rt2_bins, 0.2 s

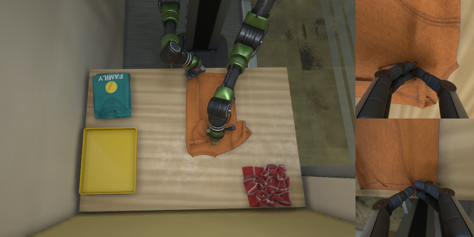R 383 -95 33, 1 26 -97, -6 -96 -26, 0, tips 0 -8 143, 12 8 145, -12 9 145. L 699 -29 33, 0 0 -100, 100 6 0, 0, tips 0 8 143, 12 -9 145, -12 -8 145. Base. Camera 859 -205 1093, -22 1 -97, 1 100 1

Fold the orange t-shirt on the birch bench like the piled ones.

0 128 129 128 128 128 128 216 128 124 129 128 131 128 128 131 128 128 128 128 128 128 128 217 128 132 128 128 125 128 128 124 128 128 128 128
